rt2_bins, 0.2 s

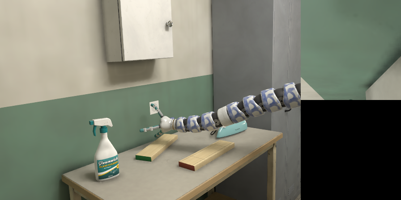R 1017 292 139, 94 35 -3, -18 39 -90, 142, tips 0 -109 127, 95 55 129, -95 54 129. Camera -59 1285 517, 71 -68 -16, -70 -72 -6

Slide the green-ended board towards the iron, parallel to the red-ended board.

0 136 131 117 128 128 128 0 128 128 128 128 128 128 128 128 128
